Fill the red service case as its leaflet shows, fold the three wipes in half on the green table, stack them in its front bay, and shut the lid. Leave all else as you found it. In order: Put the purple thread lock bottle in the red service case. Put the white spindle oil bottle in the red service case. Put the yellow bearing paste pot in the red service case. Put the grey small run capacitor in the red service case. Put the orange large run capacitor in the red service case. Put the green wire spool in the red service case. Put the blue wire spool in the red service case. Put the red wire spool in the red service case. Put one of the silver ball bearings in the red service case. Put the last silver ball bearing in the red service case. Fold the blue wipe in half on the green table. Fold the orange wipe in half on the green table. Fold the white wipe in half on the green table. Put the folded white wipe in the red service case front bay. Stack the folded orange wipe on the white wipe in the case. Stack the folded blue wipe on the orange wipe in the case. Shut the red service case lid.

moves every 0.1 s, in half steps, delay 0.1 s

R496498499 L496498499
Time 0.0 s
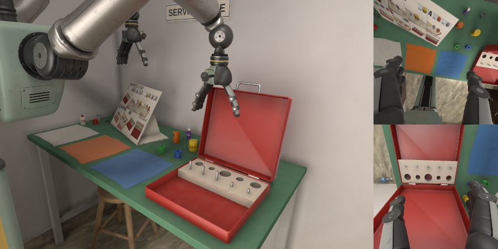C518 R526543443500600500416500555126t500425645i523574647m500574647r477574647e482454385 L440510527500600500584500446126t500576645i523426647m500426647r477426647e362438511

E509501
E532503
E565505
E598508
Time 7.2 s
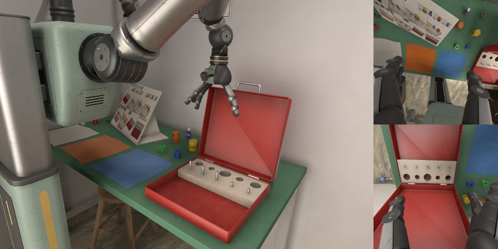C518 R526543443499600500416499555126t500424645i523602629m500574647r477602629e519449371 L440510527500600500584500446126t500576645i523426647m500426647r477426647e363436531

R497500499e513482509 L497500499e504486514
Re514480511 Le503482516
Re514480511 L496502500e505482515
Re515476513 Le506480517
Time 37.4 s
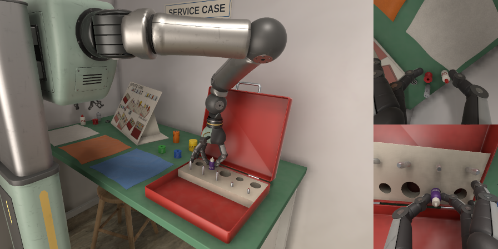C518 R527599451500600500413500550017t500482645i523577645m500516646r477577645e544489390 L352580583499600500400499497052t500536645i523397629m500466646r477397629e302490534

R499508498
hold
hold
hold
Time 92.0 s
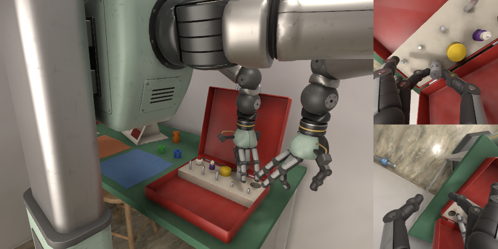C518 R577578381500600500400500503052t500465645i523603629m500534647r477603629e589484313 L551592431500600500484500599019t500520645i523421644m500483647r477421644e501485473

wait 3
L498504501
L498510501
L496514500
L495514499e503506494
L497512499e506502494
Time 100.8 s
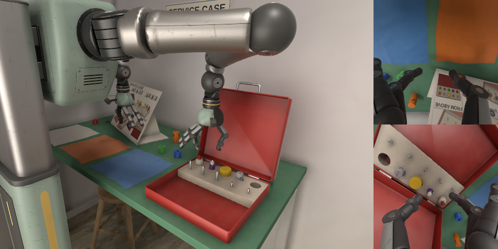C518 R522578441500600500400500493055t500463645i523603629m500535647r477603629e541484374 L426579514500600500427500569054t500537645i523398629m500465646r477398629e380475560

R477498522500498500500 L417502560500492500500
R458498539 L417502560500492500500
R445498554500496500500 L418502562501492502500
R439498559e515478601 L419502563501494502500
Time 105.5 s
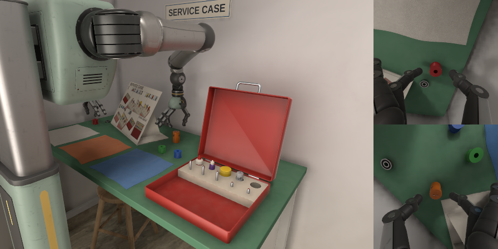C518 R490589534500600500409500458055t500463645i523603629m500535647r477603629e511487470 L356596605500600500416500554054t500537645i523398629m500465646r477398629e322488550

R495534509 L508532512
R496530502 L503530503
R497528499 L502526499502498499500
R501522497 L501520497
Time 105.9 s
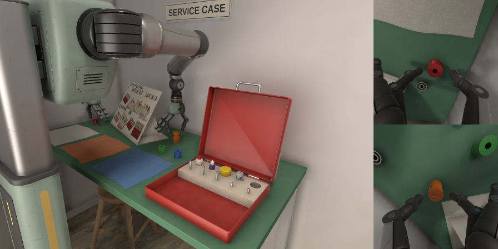C518 R489596537500600500409500458055t500463645i523603629m500535647r477603629e508491472 L357603608500600499416500554054t500537645i523398629m500465646r477398629e326490552

R501514497 L501514497
hold
hold
hold
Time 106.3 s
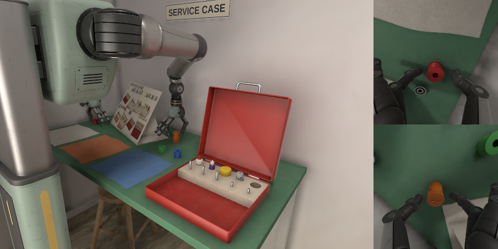C518 R489600537500600500409500458055t500463645i523603629m500535647r477603629e507494473 L357607608500600500415500553054t500537645i523398629m500465646r477398629e327492553

hold
hold
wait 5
Rt500503500m500497500 Lt500497500m500503500
Rt500506500m500493500 Lt500493500m500506500
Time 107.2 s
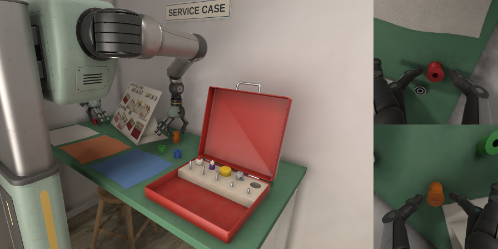C518 R489599537500600500409500458055t500463645i523603629m500535647r477603629e507494473 L357606608500600500415500553054t500537645i523398629m500465646r477398629e327492553

Rt500510500m500490500 Lt500490500m500509500
Rt500512500m500489500 Lt500488500m500511500
Rt500503500i500499501m500496499r500499501 Lt500498500m500503500
Ri500500501m500499500r500500501 Lt500494498i500503503m500508498r500503503
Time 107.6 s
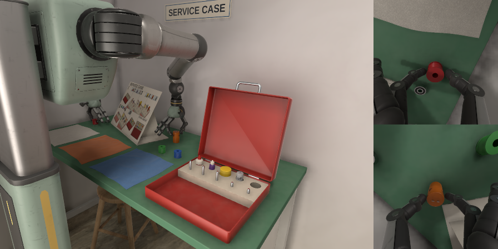C518 R489599537500600500409500458034t500473645i523603629m500525647r477603629e507494473 L357606608500600500415500553034t500527645i523398629m500475646r477398629e327492553

Rt500502500m500498500 Lt500498500i500499500m500501500r500499500
Rt500501500m500499500
Rt500505499i500499501m500494499r500499501 Lt500498500i500501500m500503500r500501500
Rt500508498i500497503m500489497r500497503 Lt500493498i500504503m500510497r500504503
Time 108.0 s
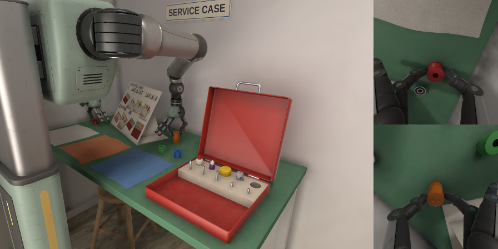C518 R489599537500600500409500458033t500473645i523601631m500524646r477601631e507494473 L357606608500600500415500553031t500525645i523399630m500476646r477399630e327492553

Rt500509498i500494505m500487496r500494505 Lt500491497i500506505m500513496r500506505
Ri500492506r500492506 Li500506504m500511497r500506504
Rt500509498i500493505m500488496r500493505 Lt500492498i500504503m500511497r500504503
Ri500493505r500493505 Li500503502r500503502
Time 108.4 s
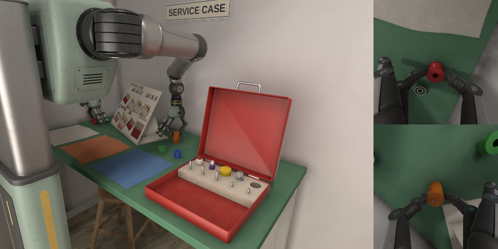C518 R489600537500600500409500458030t500475645i523593637m500522646r477593637e507494473 L357607608500600500415500553027t500523644i523410639m500478646r477410639e327492553

Ri500493504r500493504
Ri500493504r500493504
Ri500494504r500494504 Li500499499r500499499
Ri500493504r500493504
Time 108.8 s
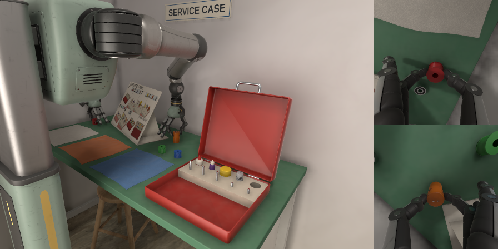C518 R489600537500600500409500458030t500475645i523586641m500522646r477586641e507494473 L357607608500600500415500553027t500523644i523413641m500478646r477413641e327492553

hold
Ri500498501r500498501
Ri500499500r500499500
hold
R501496497
R501486497i500497501r500497501e495488504 L500488496
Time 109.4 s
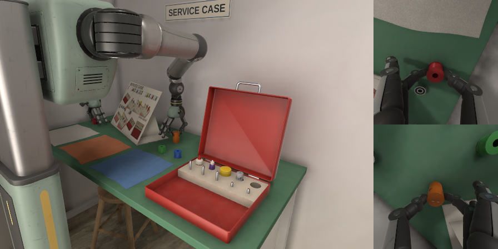C518 R489599537500600500409500458030t500475645i523580644m500522646r477580644e507494473 L357607608500600500415500553027t500523644i523416643m500478646r477416643e327492553

R500474496 L500478496
R502462495 L499464494
R506454489 L500456491
R507452477 L501454488
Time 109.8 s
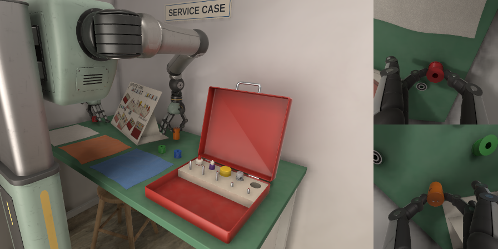C518 R490594536500600500409500458030t500475645i523578645m500522646r477578645e508490472 L357601607500600500415500553027t500523644i523416643m500478646r477416643e325490552

R510454460 L502454479
R517458437 L502456462
R517462417 L502462446
R515466407 L502464433
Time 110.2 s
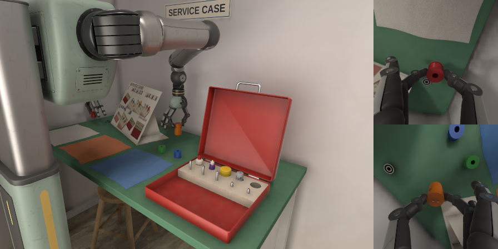C518 R493584526500600500409500458030t500475645i523578645m500522646r477578645e517483465 L357592601500600500415500553027t500523644i523416643m500478646r477416643e319488548

R506474407e550480440 L505466429
R496482405e540482444 L510472430
R488490402e537492446 L519476430
R485492406e533494447 L529482434
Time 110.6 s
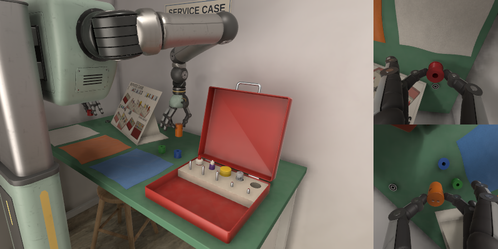C518 R493579505500600501409501458030t500475645i523578645m500522646r477578645e529478451 L359586586500600500415500553027t500523644i523416643m500478646r477416643e309488541

R485492404e528496450 L538486434
R486494401e527498448 L543488434
R492494405498504501500e524498447 L545488435
R506494412498510501500 L545490435
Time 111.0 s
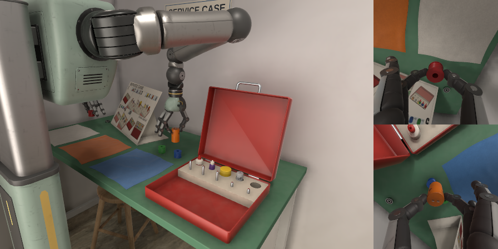C518 R490578484500600500409501458030t500475645i523578645m500522646r477578645e536477438 L367583572500600500415500553027t500523644i523416643m500478646r477416643e307488539

R523496415498516501500 L545490435
R546498422498524501500 L545488435
R561498426500530500500 L544490434
R565498426500534500500e516504391 L544490434e530486526
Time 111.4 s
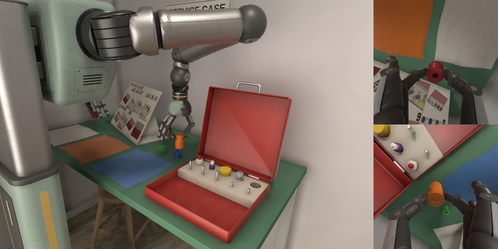C518 R497577467500600500404500472030t500475645i523578645m500522646r477578645e542478421 L377581559500600500415500553027t500523644i523416643m500478646r477416643e310488541

R565500426500534500500e511504385 L545490435499502498500e538484526
R564500429500532500500e502508389 L548492441499504498500e546486529
R567498430500530500500 L550496440500506500500e560488539
R572498436499522498500 L550498442500508500500e568488539
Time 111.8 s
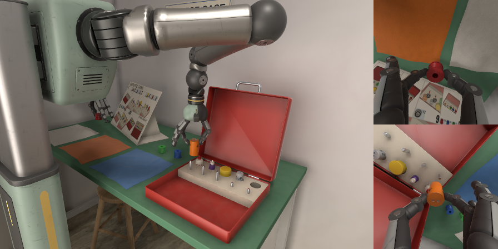C518 R511577452500600500400500497030t500475645i523578645m500522646r477578645e544479395 L388580545500600500416500555027t500523644i523416643m500478646r477416643e317485547

R576500439497512499500 L551498444500510500500e575488538
R579500442 L550498446500510500500e578486537
R580500444500502500500 L545498453499508498500
R581500446 L530498464t500494498m500512496
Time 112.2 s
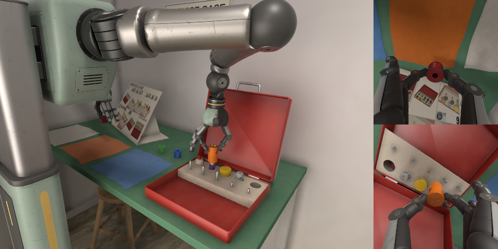C518 R528578439499600500400499505030t500475645i523578645m500522646r477578645e540483373 L399580533500600501420499561027t500523644i523416643m500478646r477416643e333482556

R579500446 L516498477500502500500
R577498447
R577500452 L499500498497502499500
R574506460
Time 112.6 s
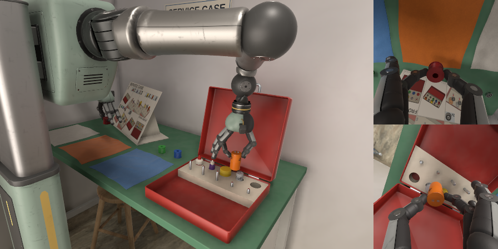C518 R546578427499600500400499505030t500475645i523578645m500522646r477578645e534487360 L402580529500600501422499562027t500523644i523416643m500478646r477416643e342481558

R568512471
R553520487
R538528496
R522534501
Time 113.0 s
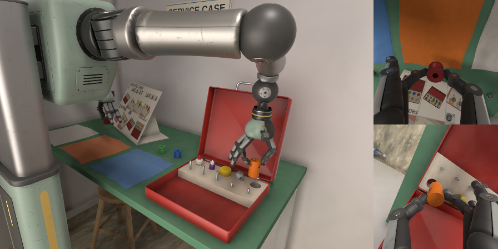C518 R561583422499600500400499505030t500475645i523578645m500522646r477578645e534488359 L403580529500600499422500562027t500523644i523416643m500478646r477416643e341482558

R509532500499500498500
R502522499
R499512498
R499506498
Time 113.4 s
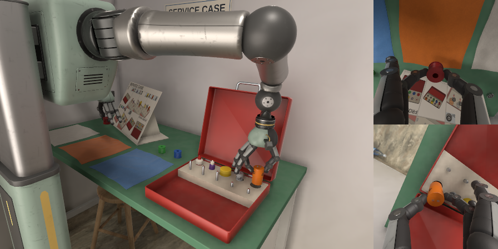C518 R563589422500600500400500505030t500475645i523578645m500522646r477578645e535488361 L402580529500600500422500562027t500523644i523416643m500478646r477416643e341482558

hold
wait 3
R496496502
R495496502 L496500502
hold
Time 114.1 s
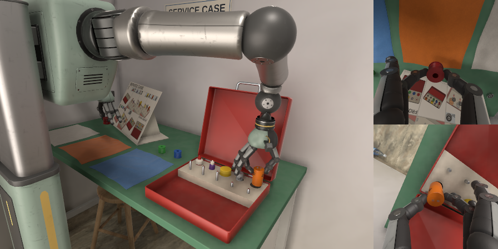C518 R562589422500600500400500505030t500475645i523578645m500522646r477578645e535488361 L402580529500600500422500562027t500523644i523416643m500478646r477416643e341482558

hold
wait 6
R496498502
R495500502
R496502500
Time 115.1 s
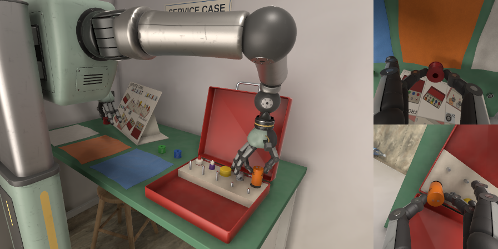C518 R562589423500600500400500505030t500475645i523578645m500522646r477578645e536488362 L402580529500600500422500562027t500523644i523416643m500478646r477416643e341482558

R497504499
R497504499
R498504501
R498502501
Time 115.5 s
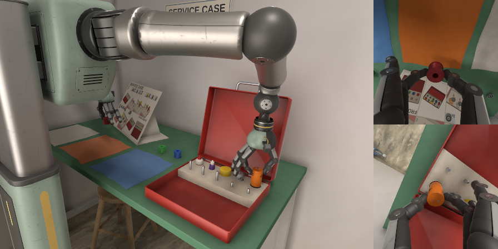C518 R562591423500600500400500505030t500475645i523578645m500522646r477578645e536488362 L402580529500600500422500562027t500523644i523416643m500478646r477416643e341482558

R497502499
R497504499
R497504499
R497502499
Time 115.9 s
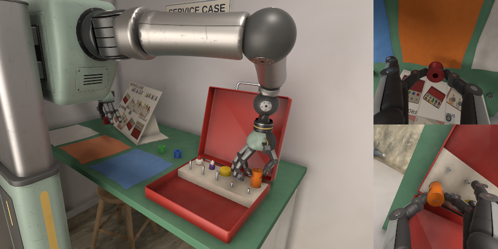C518 R562592423500600500400500505030t500475645i523578645m500522646r477578645e536488362 L402580529500600500422500562027t500523644i523416643m500478646r477416643e341482558

hold
hold
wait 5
R499504498
R499510498
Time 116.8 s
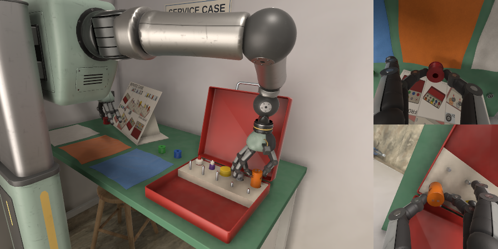C518 R562592423500600500400500505030t500475645i523578645m500522646r477578645e536489362 L402580529500600500422500562027t500523644i523416643m500478646r477416643e341482558

R497512499
R497512499
R497514499
R497512499
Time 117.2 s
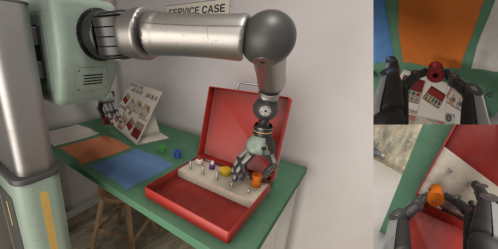C518 R562596423500600500400500505030t500475645i523578645m500522646r477578645e536489363 L402580529500600500422500562027t500523644i523416643m500478646r477416643e341482558

R497510499
R498508501
hold
hold
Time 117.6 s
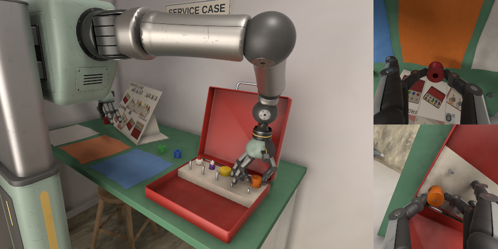C518 R562598423500600500400500505030t500475645i523578645m500522646r477578645e537490364 L402580529500600500422500562027t500523644i523416643m500478646r477416643e341482558

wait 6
Rt500505499m500493499
Rt500501500m500499500
Rt500499500m500501500
hold
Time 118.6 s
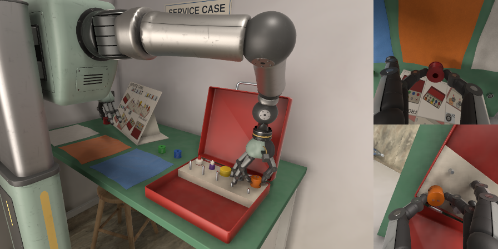C518 R562598423500600500400500505033t500474645i523578645m500524647r477578645e537490364 L402580529500600500422500562027t500523644i523416643m500478646r477416643e341482558

Rt500499500
Rt500499500m500501500
Rt500495500m500504500
Rt500494500i500512494m500505500r500512494
Rt500496500i500517491r500517491
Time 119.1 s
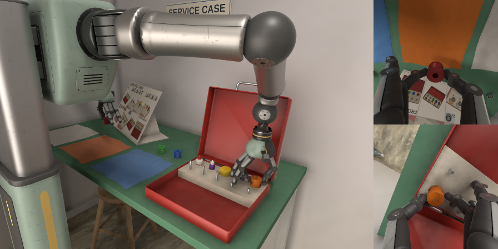C518 R562598423500600500400500505038t500471645i523578645m500527647r477578645e537490364 L402580529500600500422500562027t500523644i523416643m500478646r477416643e341482558

Ri500518489r500518489
Ri500511492r500511492
Rr500508493
Ri500504496r500507494
Ri500504497r500507494
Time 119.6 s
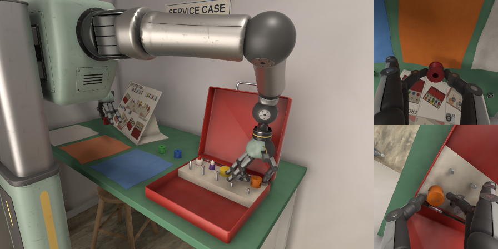C518 R562598423500600500400500505043t500469645i523595635m500530647r477597634e537490364 L402580529500600500422500562027t500523644i523416643m500478646r477416643e341482558

Rr500504496
Ri500504496r500502498
Ri500504496
R499494498i500504496
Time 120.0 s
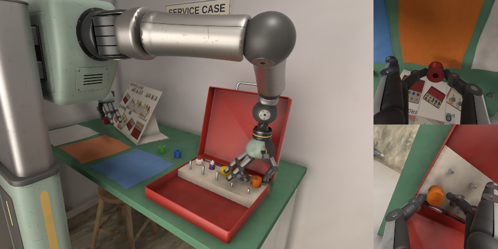C518 R562598423500600500400500505043t500469645i523598633m500530647r477602630e537490364 L402580529500600500422500562027t500523644i523416643m500478646r477416643e341482558

R499486498
R497472499
R496460500i500505495
R488456503
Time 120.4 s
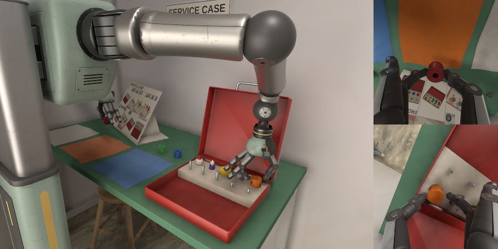C518 R562594423500600500400500505043t500469645i523597634m500530647r477602629e536489362 L402580529500600500422500562027t500523644i523416643m500478646r477416643e341482558

R469458510
R447462518t500497500m500503500
R424470526t500494500m500506500
R409476533
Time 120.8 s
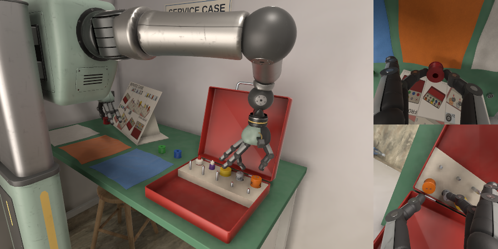C518 R554586426500600500400500505046t500468645i523598633m500531647r477602629e535488360 L402580529500600500422500562027t500523644i523416643m500478646r477416643e341482558

R406482539500498500500
R408490544
R411496552501496502500e526486561 Le500498500
R413500555501494502500e529482577
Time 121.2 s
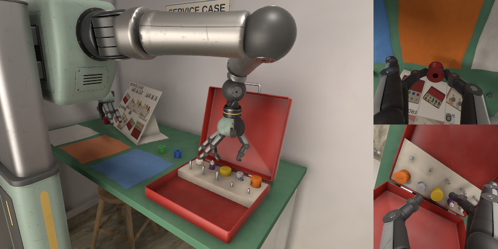C518 R533583435500600500400500504054t500463645i523598633m500535647r477602629e539486369 L402580529500600500422500562027t500523644i523416643m500478646r477416643e341482558

R415500554500494500500
R412502553500494500500
R411500556
R413500555501496502500e513492611
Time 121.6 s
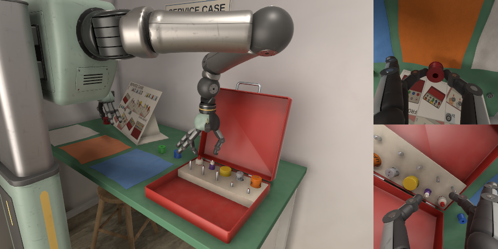C518 R517583446501600500400501500055t500463645i523598633m500535647r477602629e543485384 L402580530500600500422500562027t500523644i523416643m500478646r477416643e341481558

R411500556501494502500
R418502557
R428506559501496502500
R442510560
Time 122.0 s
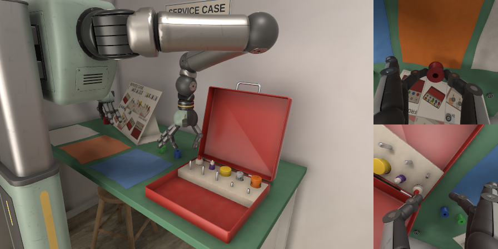C518 R499584458501600499400501497055t500463645i523598633m500535647r477602629e544484410 L402580530500600500422500562027t500523644i523416643m500478646r477416643e341481558

R455512560e477508590
R461514564e475504584
R462514566
R461514564
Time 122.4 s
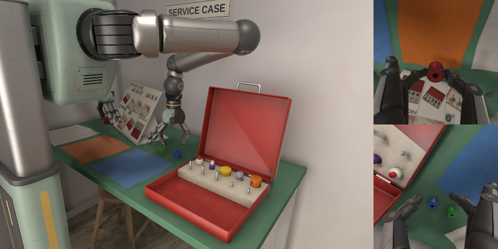C518 R487587474500600499400500496055t500463645i523598633m500535647r477602629e538487435 L402580530500600499422500562027t500523644i523416643m500478646r477416643e341481558

R464514565502500499500
R463514563
R463514563
R467512557
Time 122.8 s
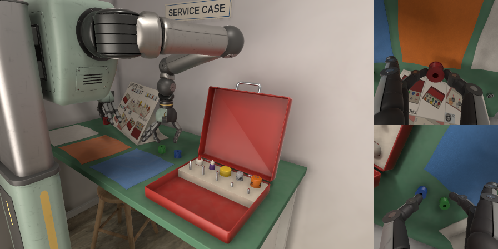C518 R480590487500600500400500496055t500463645i523598633m500535647r477602629e532489447 L402580530500600499422500562027t500523644i523416643m500478646r477416643e341481558

R476510539
R487506524
R495500509
hold
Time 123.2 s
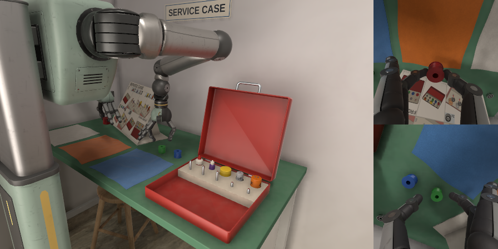C518 R474592497500600500400500496055t500463645i523598633m500535647r477602629e526492455 L402580530500600499422500562027t500523644i523416643m500478646r477416643e341481558

hold
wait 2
R501500497
R502500495
R504500494
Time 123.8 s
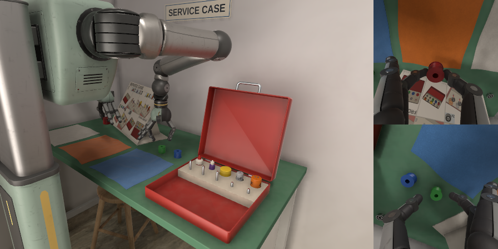C518 R474593497500600500400500496055t500463645i523598633m500535647r477602629e526492455 L402580530500600499422500562027t500523644i523416643m500478646r477416643e341481558

hold
hold
hold
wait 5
R498504505
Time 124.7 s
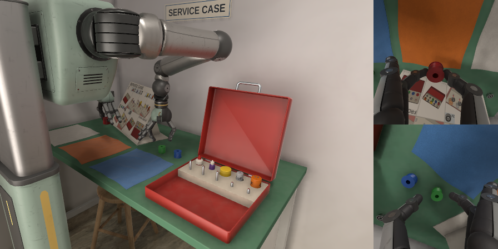C518 R474593497500600500400500496055t500463645i523598633m500535647r477602629e526492455 L402580530500600499422500562027t500523644i523416643m500478646r477416643e341481558

R498512514
R497522523
R497528528
R497532523
